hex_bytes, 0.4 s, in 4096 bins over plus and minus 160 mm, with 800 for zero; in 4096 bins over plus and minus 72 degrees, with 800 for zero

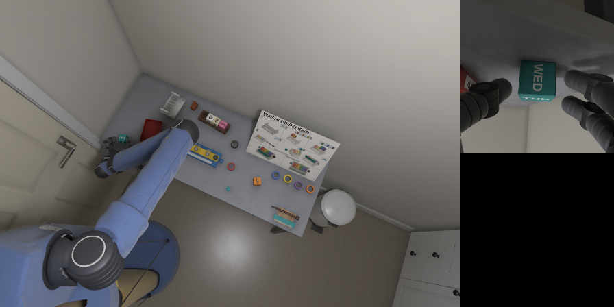R -568 1553 536, 5 62 78, -100 0 7, 54, tips 0 -39 176, 15 37 178, -15 38 178. Base. Camera 1593, 3 96 29, 100 -3 0

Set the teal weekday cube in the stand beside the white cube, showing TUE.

81780086A800800800B358008327FA8007DB7FA8007DE7FA800800800
